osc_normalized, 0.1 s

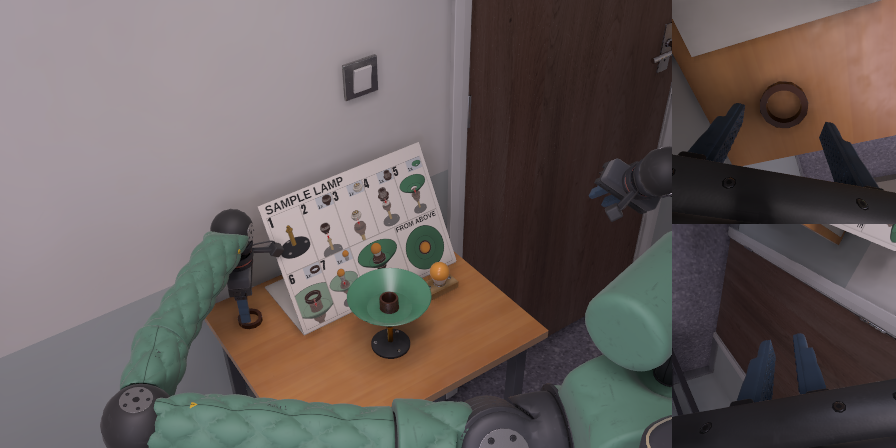R 565 -109 287, 68 18 -71, 36 76 54, 20. L 643 635 53, 0 0 -100, -100 6 0, 76. Camera -622 494 1220, 79 -5 -61, -11 -99 -7

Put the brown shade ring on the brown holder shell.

[0.000, -0.002, 0.002, 0.000, 0.000, 0.000, 0.63, 0.000, 0.000, 0.000, 0.000, 0.000, 0.000, -0.39]
